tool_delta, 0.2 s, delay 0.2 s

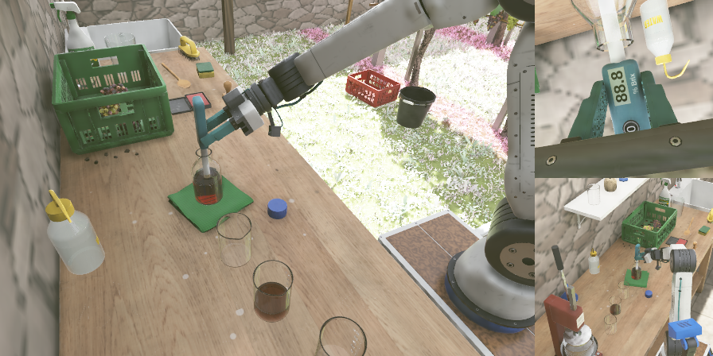R -127 406 629, -83 47 -30, 35 0 -94, 35. Camera 1486, 1 64 77, 100 -2 0

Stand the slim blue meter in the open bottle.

R516500508500500500466
